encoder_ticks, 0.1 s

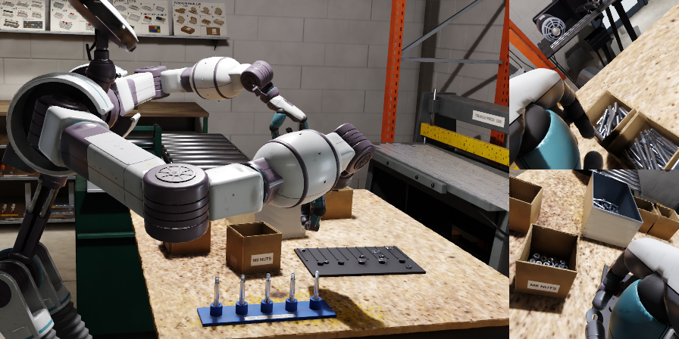R joints 96 53 -71 99 115 -82 -48, 630 -193 139, -17 -4 -98, -9 100 -2, 6, tips 24 38 133, 27 74 135, 8 55 83. L joints 128 84 -98 122 73 -68 41, 617 422 222, 0 0 -100, -100 0 0, 8, tips 24 -38 133, 26 -79 136, 9 -54 93. Torso joints 499. Base. Camera 482 -1726 615, 1 98 -21, 100 0 4
3135,2653,1241,3174,3362,1113,1501,6,24,38,133,27,74,135,8,55,83,3501,3008,932,3434,2877,1278,2515,8,24,-38,133,26,-79,136,9,-54,93,499,0,0,2048

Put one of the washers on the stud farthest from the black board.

3117,2737,1246,3221,3400,1114,1527,0,25,41,132,28,71,134,8,54,83,3501,3007,932,3434,2877,1277,2516,8,24,-38,133,26,-79,136,9,-54,92,499,0,0,2048
